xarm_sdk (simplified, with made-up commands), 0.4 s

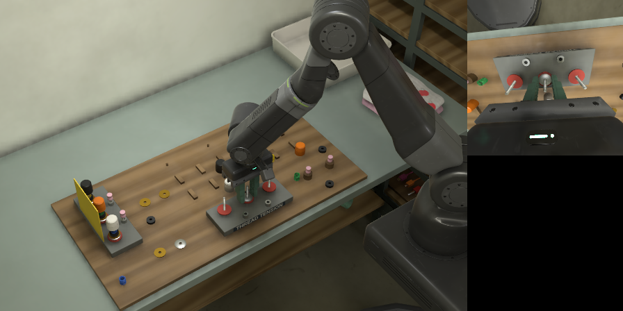R 410 279 834, 0 0 -100, -1 100 0, 26. Base. Camera -524 936 2091, 59 -39 -70, -55 -83 0
arm.set_servo_cartesian([410.3, 279.3, 834.1, 180.0, -0.2, -179.6])
arm.set_gripper_position(198)
base.move(0.0, 0.0, 0.0)

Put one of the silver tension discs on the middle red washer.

arm.set_servo_cartesian([410.3, 279.3, 834.4, 180.0, -0.2, -179.6])
arm.set_gripper_position(276)
base.move(0.0, -0.2, 0.0)
